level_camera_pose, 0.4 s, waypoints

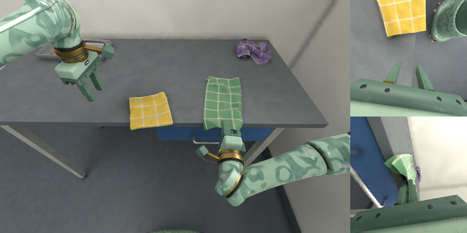R 172 447 312, 13 15 98, 1 -99 15, 3. L -249 340 361, 0 100 0, -19 0 -98, 40. Base. Head 0 52. Camera 1324, 0 79 62, 100 0 0
R543612328513515598501401515003 L438585340500600500481500402040 B500500500 E500500

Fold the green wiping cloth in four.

R542601326512540591504408540002
